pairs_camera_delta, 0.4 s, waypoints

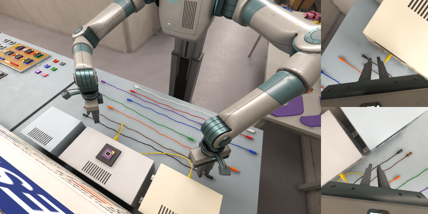R -325 60 738, -17 65 74, -34 -74 58, 19. L 171 264 586, 4 75 66, -96 21 -18, 20. Base. Camera 729, 1 -62 -78

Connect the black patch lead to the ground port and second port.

R: position x=-81 y=-39 z=+47 rotation rx=-0.2 ry=+19.0 rz=+23.9 | L: position x=+33 y=+12 z=+22 rotation rx=+0.4 ry=-19.1 rz=-24.2 | base forward=+0 left=+0 turn_left=+0.0
